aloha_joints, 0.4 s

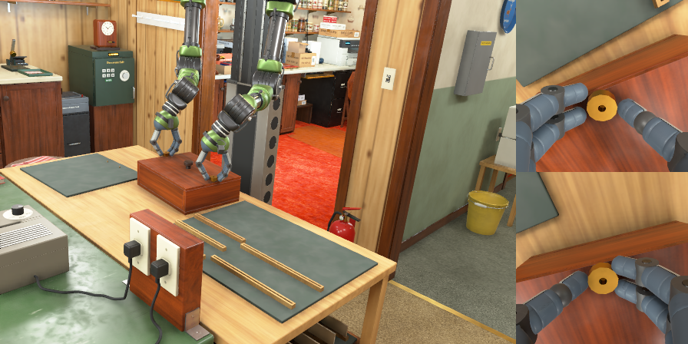R joints -39 14 78 -36 -75 -114, 513 49 112, -1 0 -100, -92 39 1, 20, tips 0 -20 144, 12 17 146, -12 18 147. L joints 19 15 77 36 -75 114, 582 328 112, -1 0 -100, 73 -69 -1, 26, tips 0 22 146, 12 -21 147, -12 -21 147. Torso joints 833. Base. Camera 1782 1246 675, -80 -50 -34, -55 83 9
[0.330, 0.263, 1.345, 0.628, -1.306, 1.985, 0.20, 0.000, 0.022, 0.146, 0.012, -0.021, 0.147, -0.012, -0.021, 0.147, -0.679, 0.249, 1.362, -0.624, -1.303, -1.989, 0.16, 0.000, -0.020, 0.144, 0.012, 0.017, 0.146, -0.012, 0.018, 0.147, 0.833, 0.000, 0.000, 0.000]

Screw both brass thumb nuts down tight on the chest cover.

[0.278, 0.190, 1.443, 0.379, -1.041, 2.530, 0.03, 0.000, 0.020, 0.145, 0.012, -0.013, 0.147, -0.012, -0.013, 0.147, -0.624, 0.176, 1.460, -0.372, -1.035, -2.540, 0.11, 0.000, -0.016, 0.143, 0.012, 0.013, 0.145, -0.012, 0.012, 0.145, 0.833, 0.000, 0.000, 0.000]
